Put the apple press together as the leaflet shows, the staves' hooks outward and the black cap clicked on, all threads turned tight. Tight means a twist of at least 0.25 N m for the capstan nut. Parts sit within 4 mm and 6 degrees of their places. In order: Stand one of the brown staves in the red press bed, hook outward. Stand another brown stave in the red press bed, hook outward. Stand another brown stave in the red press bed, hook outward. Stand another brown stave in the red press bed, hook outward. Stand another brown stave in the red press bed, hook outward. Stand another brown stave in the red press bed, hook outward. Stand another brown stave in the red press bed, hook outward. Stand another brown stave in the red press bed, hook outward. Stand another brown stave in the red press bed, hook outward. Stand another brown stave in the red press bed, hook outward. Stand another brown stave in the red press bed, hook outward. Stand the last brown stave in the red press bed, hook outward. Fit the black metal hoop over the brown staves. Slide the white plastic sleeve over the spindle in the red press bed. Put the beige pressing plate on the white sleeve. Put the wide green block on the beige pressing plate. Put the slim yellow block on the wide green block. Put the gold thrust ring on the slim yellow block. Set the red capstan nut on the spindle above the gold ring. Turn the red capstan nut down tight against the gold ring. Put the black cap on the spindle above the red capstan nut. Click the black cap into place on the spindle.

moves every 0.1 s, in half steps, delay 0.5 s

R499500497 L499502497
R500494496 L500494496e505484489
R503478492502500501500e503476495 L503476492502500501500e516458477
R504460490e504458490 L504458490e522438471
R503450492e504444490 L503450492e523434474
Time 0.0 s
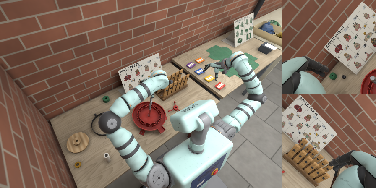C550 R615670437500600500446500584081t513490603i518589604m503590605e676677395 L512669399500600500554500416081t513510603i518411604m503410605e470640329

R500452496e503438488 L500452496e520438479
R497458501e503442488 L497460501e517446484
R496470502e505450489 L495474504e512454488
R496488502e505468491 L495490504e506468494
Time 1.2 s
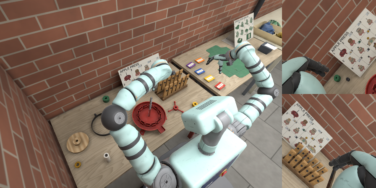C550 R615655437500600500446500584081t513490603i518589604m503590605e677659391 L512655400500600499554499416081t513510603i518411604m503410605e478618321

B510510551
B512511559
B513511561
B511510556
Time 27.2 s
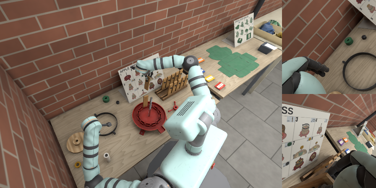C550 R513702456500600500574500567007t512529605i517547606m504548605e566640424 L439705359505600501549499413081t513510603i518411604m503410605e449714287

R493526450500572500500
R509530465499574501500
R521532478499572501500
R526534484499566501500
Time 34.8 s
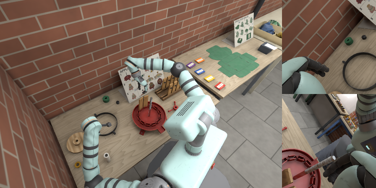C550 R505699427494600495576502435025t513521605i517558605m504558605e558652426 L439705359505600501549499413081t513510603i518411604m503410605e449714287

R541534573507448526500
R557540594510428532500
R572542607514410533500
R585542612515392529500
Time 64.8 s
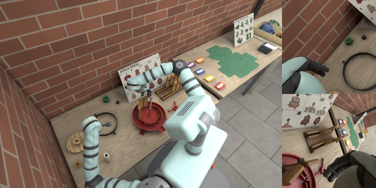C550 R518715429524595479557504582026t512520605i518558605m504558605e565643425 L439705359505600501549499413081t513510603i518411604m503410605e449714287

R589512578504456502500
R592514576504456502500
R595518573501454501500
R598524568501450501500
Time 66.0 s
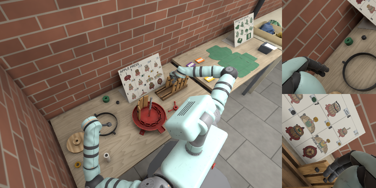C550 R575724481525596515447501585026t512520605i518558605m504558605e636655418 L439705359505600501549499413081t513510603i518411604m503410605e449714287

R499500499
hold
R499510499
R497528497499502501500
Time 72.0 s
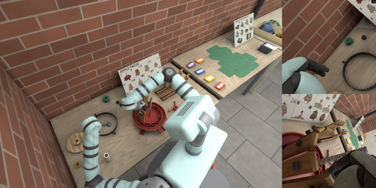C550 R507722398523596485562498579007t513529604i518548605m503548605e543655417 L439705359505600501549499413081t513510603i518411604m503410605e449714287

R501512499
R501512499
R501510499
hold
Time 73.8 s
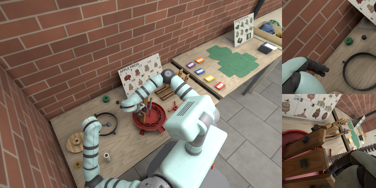C550 R507727398523596485562498579021t513522604i518556606m503556605e543658418 L439705359505600501549499413081t513510603i518411604m503410605e449714287

hold
R501488499
R501464499
R505450506500498500500e511464498
R507454523500494500500
R513468550500486500500
R523482582500478500500
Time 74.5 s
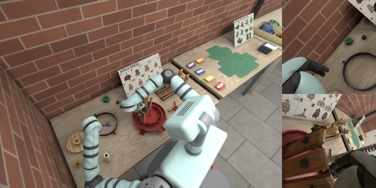C550 R507727398523596485562498579025t512521604i518558606m503558605e543657417 L439705359505600501549499413081t513510603i518411604m503410605e449714287

R531490601500472500500
R538494608500466500500
R542500610500464500500e579490534
R545502610500464500500e583498533
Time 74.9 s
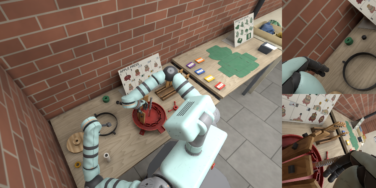C550 R508717401523596486559498581025t512521604i518558606m503558605e548649418 L439705359505600501549499413081t513510603i518411604m503410605e449714287

R551506608501464499500e585504529
R554510605501462499500
R557514602500462500500
R563516600501462501500
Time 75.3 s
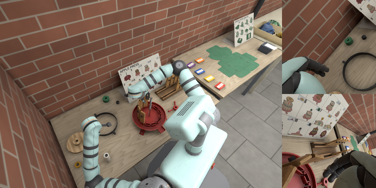C550 R515714424526596490539499592025t512521604i518558606m503558605e563645425 L439705359505600501549499413081t513510603i518411604m503410605e449714287

R569518594501462501500
R572520592501462499500
R573522590501460499500
R575524589500460500500
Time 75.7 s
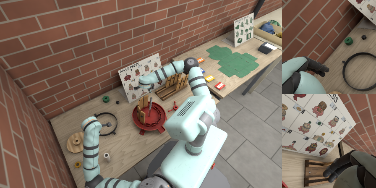C550 R526716448528596497513500599025t512521604i518558606m503558605e583647431 L439705359505600501549499413081t513510603i518411604m503410605e449714287

R577522589500462500500
R579518588501462501500
R575514580503462500500
R566510570501466499500
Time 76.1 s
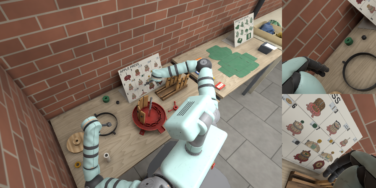C550 R540719469528596505484500599025t512521604i518558606m503558605e603651431 L439705359505600501549499413081t513510603i518411604m503410605e449714287

R550510552500474500500
R530514530501486501500
R514514512501494501500
hold
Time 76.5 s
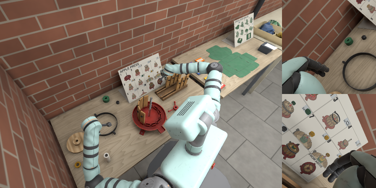C550 R557724489526596512456501590025t512521604i518558606m503558605e618655428 L439705359505600501549499413081t513510603i518411604m503410605e449714287

R501502499
hold
R500500497
hold
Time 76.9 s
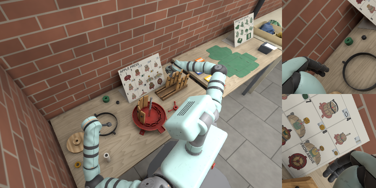C550 R566726499524596517442500581025t512521604i518558606m503558605e620656428 L439705360505600501549499413081t513510603i518411604m503410605e449714287

hold
R497500497
hold
R499500496
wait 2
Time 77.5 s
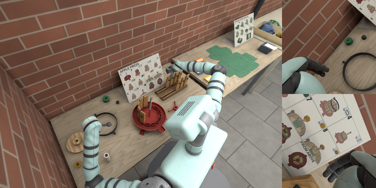C550 R566727499524596517441500581025t512521604i518558606m503558605e620656428 L439705360505600501549499413081t513510603i518411604m503410605e449714287

R501520499501500499500
R501540499t500502500i500498500m500498500
R501548499t501504499i500496499m500499500
R501544499t500502500i500497500m500498500
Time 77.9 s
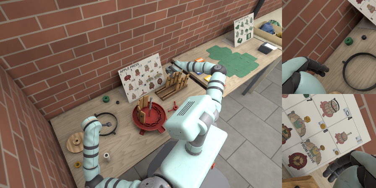C550 R565727499524596517442500581025t512521604i518558606m503558605e620656428 L439705360505600501549499413081t513510603i518411604m503410605e449714287

R500526497t500504500i500494500m500495500
hold
Rt500503500i500494500m500495500
Rt500503500i500494500m500495500
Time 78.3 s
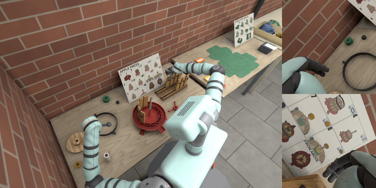C550 R566734499524595517442500581022t513522604i518556605m503557605e618658429 L439705360505600501549499413081t513510603i518411604m503410605e449714287

Rt500503500i500494500m500495500
Rt500501500m500495500
Rt500499500i500499499m500495500
Rt500502500i500496499m500499500
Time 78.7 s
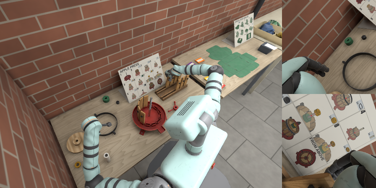C550 R566737499524595517442500581013t513526604i518550606m503552605e617659430 L439705359505600501549499413081t513510603i518411604m503410605e449714287

Rt501507498i500494498m500500499
Rt501512497i499492498m501499499
Rt501513496i499492497m501498498
R501498499
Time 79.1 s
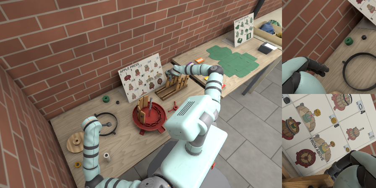C550 R566737499524595517442500581009t513525605i518546606m503547606e617659430 L439705359505600501549499413081t513510603i518411604m503410605e449714287

R501476499i499491496m500497498
R500454494m500497499
R495448483500502500500
R488452468500504500500
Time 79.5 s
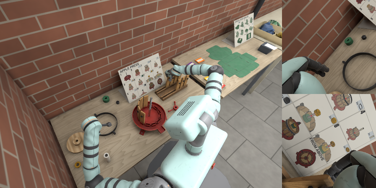C550 R566737499524595517442500581007t513527604i518546606m504547605e617659430 L439705360505600501549499413081t513510603i518411604m503410605e449714287

R476456441500510500500
R465456416500516500500
R458456403500520500500e502480493
R457460399500522500500e489480499
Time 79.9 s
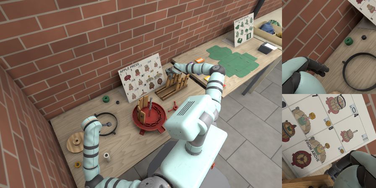C550 R565729498524596517442500581007t512527604i517545606m504547605e620657428 L439705360505600501549499413081t513510603i518411604m503410605e449714287

R456464397500524500500e476482506
R453466397499528499500
R453470397499530499500
R455476393500530500500
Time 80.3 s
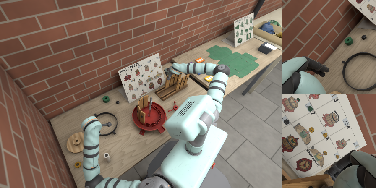C550 R558719481526596515451499587007t512527604i517545606m504547605e623653425 L439705360505600501549499413081t513510603i518411604m503410605e449714287

R462482389500528500500
R468488386499524499500
R472492385499520499500
R474494384497518500500
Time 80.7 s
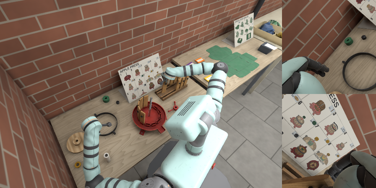C550 R549712459528595510469499595007t512527604i517545606m504547605e616649427 L439705359505600501549499413081t513510603i518411604m503410605e449714287

R474498384497516500500
R472502385499516499500t503512497i500491497
R463506388499518499500
R455512393500518500500
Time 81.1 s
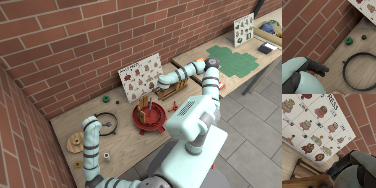C550 R541708435529595505487498599007t512527604i517545606m504547605e600644430 L439705359505600501549499413081t513510603i518411604m503410605e449714287

R443520409499518501500e379504464
R434528430497518500500e392510460
R437530451497516500500
R451532466499512501500
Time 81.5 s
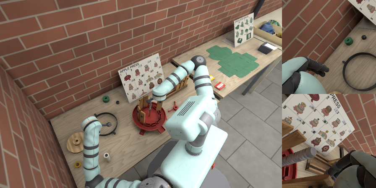C550 R535708410530595502499499600007t513527605i518546606m504547605e577641428 L439705359505600501549499413081t513510603i518411604m503410605e449714287

R473534482499506501500
R490530492
R500520497
hold
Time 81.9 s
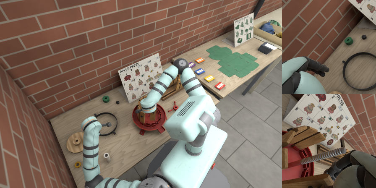C550 R521713395530595498512499599007t513527605i519546606m504547605e554643420 L439705359505600501549499413081t513510603i518411604m503410605e449714287

hold
hold
hold
hold
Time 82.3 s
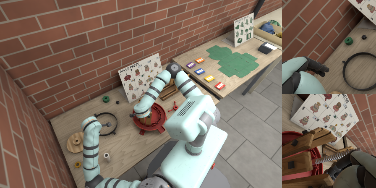C550 R518718392530595496515499599007t513527605i519546606m504547605e548648419 L439705359505600501549499413081t513510603i518411604m503410605e449714287

R503502500
hold
R503502500
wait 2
R503502500500502500500
R503502503503506500500
R501504504504510502500
R501508501
R503512500501502501500
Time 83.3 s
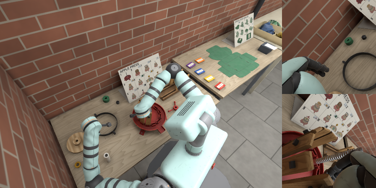C550 R518719393529595496514499599007t513527605i519546606m504547605e549648419 L439705359505600501549499413081t513510603i518411604m503410605e449714287

R503512500
R501512499
R501512499
R501512499
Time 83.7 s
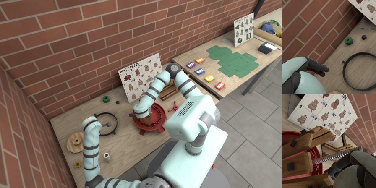C550 R518720393529596497519498598007t513527605i519546606m504547605e548649419 L439705359505600501549499413081t513510603i518411604m503410605e449714287

R501512499
R501512499
R503512500
R503512500
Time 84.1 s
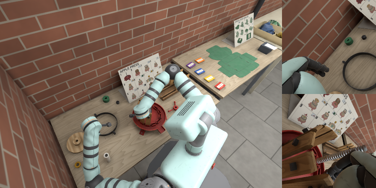C550 R518722393528596497520497598007t513527605i519546606m504547605e548651419 L439705359505600501549499413081t513510603i518411604m503410605e449714287

R501512499
R501510499
R501506499
hold
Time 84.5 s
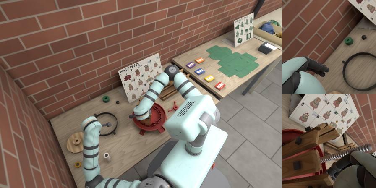C550 R518725394528596497520497598007t513527605i519546606m504547605e547653419 L439705359505600501549499413081t513510603i518411604m503410605e449714287

hold
Rt502509497i499493497m500498499 L504494486
Rt501503499i500498499m500499500 L502488469500498503500
Rt500499500i500501500m500501500 L484494455498496504500
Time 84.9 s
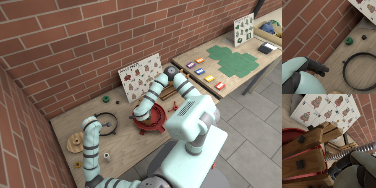C550 R518726393528596497520497598007t513527605i519546606m504547605e547654419 L439705359505600501549499413081t513510603i518411604m503410605e449714287

R501498499t500499500i500501500m500502500 L465506443498496504500e495508456
R501476499t500498500i500502500m500502500 L449520428e507526448
R500452503t500498500i500502500m500503500 L442532418499498501500e516536443
R492448515501492501500t500495500i500507500m500506500 L439532423500498503500e521534454
R484460533501484507500t500494500i499511500m500508500 L437528436498498504500e519526470
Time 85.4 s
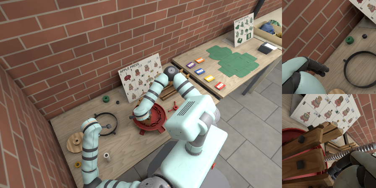C550 R518726393528596497520498598009t513526605i519547606m504548605e547654419 L438703354503600501550499413081t513510603i518411604m503410605e447712282

R472476565501474513500t500497500i499509499 L443520457497498503500e512514489
R465488593499466514500e562494533 L456514478499498501500e504506502
R476494611499468514500e577506541 L475508490e501502504
R494496619499472514500e591512542
